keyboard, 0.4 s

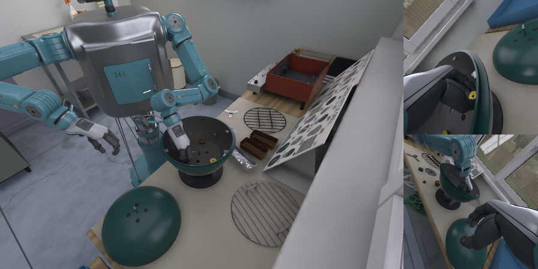R -339 489 461, 10 99 -2, 98 -10 -20, 33, tips 15 23 124, 23 71 125, 7 71 125. L -104 587 503, 0 100 0, -60 0 80, 16, tips 15 -29 124, 23 -60 125, 6 -61 126. Base. Camera 1492, -4 68 73, 100 5 0

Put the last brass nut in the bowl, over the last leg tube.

R> x1 L> f2 w1 e11 x15
